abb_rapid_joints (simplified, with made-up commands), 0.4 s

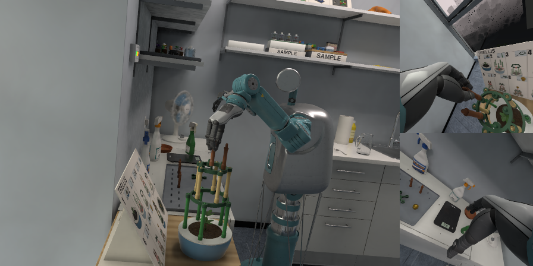R joints 86 66 -36 132 81 -107 55, 410 -290 347, 0 0 -100, 100 0 0, 96, tips 15 -12 123, 21 106 124, 4 106 125. L joints 95 78 -44 65 46 -94 33, 431 725 369, 6 1 -100, -48 -88 -3, 4, tips 14 -37 125, 21 -57 125, 5 -55 124. Torso joints 284. Base. Camera 420 1710 607, 6 -98 -20, -99 -8 12
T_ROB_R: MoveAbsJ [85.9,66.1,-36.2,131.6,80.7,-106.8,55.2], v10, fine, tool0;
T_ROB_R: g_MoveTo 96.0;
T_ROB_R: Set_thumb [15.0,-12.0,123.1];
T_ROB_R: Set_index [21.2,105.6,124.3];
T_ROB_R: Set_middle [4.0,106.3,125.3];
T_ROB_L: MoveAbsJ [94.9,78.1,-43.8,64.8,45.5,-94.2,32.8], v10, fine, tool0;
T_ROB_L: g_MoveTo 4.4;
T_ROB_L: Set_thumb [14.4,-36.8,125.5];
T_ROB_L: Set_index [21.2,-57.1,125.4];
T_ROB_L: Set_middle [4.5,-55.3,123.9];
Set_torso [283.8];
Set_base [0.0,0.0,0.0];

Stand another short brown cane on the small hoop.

T_ROB_L: MoveAbsJ [92.4,79.5,-44.0,66.3,47.4,-92.8,34.5], v30, fine, tool0;
T_ROB_L: g_MoveTo 0.0;
T_ROB_L: Set_thumb [12.8,-41.6,124.1];
T_ROB_L: Set_index [21.6,-56.3,124.4];
T_ROB_L: Set_middle [4.8,-50.1,121.4];
Set_base [0.1,-0.1,0.0];
